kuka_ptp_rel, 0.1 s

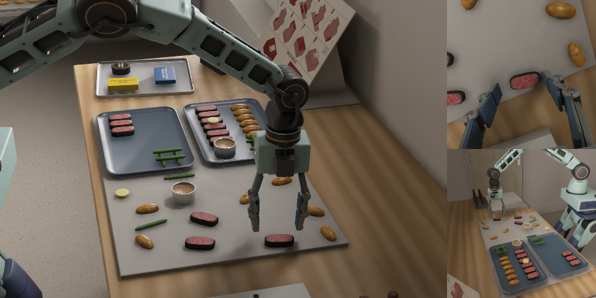R joints 18 53 26 80 -25 53 -75, 615 -15 63, -1 1 -100, 100 -1 -1, 72. Torso joints 383. Base. Camera 410 -1186 894, 7 87 -50, 100 -8 0

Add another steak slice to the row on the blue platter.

PTP_REL {A1 -0.10, A2 0.16, A3 -0.13, A4 -0.22, A5 -0.03, A6 0.03, A7 0.16}
